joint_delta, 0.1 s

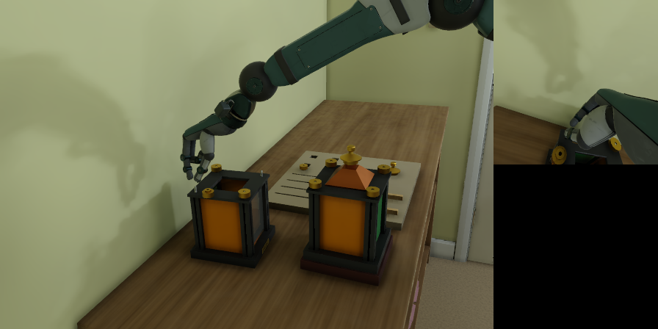R joints 35 57 61 20 31, 711 -424 974, 30 17 -94, 50 -86 1, 0, tips 16 37 123, 16 58 124, 6 43 72. Torso joints 662. Base. Camera 910 433 1353, -32 -87 -38, -93 37 -6

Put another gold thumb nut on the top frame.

R500493513490513502t499496501i499505501m500500502 B500500500
